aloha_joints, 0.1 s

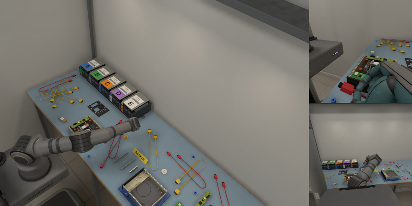R joints 50 66 51 72 -12 104 -75, 386 -76 85, -71 -4 -70, -3 100 -2, 0, tips 15 28 91, 16 40 91, 5 37 55. Torso joints 566. Base. Camera -21 -753 1203, 54 45 -72, 71 -69 10
[0.869, 1.156, 0.885, 1.255, -0.209, 1.815, -1.309, 0.00, 0.015, 0.028, 0.091, 0.016, 0.040, 0.091, 0.005, 0.037, 0.055, 0.566, 0.000, 0.000, 0.000]

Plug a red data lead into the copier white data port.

[0.976, 1.111, 0.893, 1.337, 0.024, 1.683, -1.073, 0.00, 0.015, 0.033, 0.088, 0.018, 0.036, 0.088, 0.005, 0.037, 0.055, 0.566, 0.000, 0.000, 0.000]
